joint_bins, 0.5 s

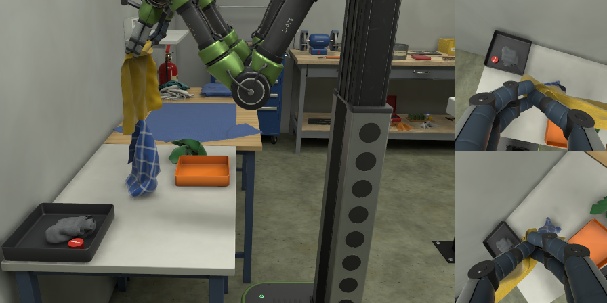R joints -13 14 133 18 -88 146, 565 -94 519, 46 -1 -89, -59 -75 -30, 0, tips 0 -5 145, 12 4 146, -12 5 147. L joints -4 19 130 39 -106 119, 565 126 519, 46 0 -89, 14 -99 8, 0, tips 0 4 144, 12 -5 145, -12 -3 147. Torso joints 839. Base. Camera 300 1297 686, 0 -93 -37, -100 -1 1

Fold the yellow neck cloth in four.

91 127 127 96 138 142 1 128 128 128 128 128 128 128 128 128 162 118 142 149 125 121 0 128 128 128 128 128 128 128 128 128 128 128 128 128
